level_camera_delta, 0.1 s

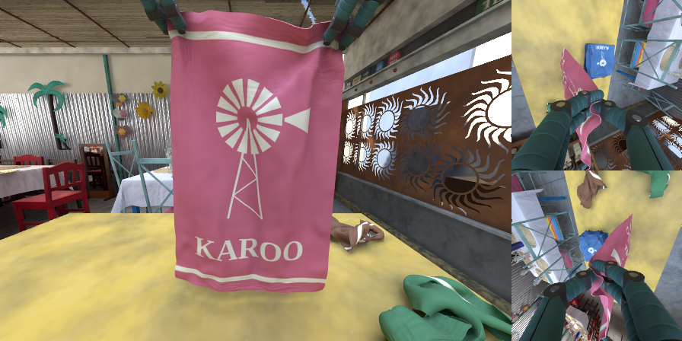R 114 -144 260, -24 85 47, -6 47 -88, 0, tips 0 -5 145, 12 2 147, -12 1 147. L -115 -161 263, 14 87 48, -4 -48 88, 0, tips 0 2 144, 12 2 145, -12 -4 147. Base. Head 0 10. Camera 1099, 0 17 98, 100 0 0

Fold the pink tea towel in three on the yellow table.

R500484501503502492500t500524485i500479488m500480488 L496502500501500501500t500478486i500516491m500522488 E500500
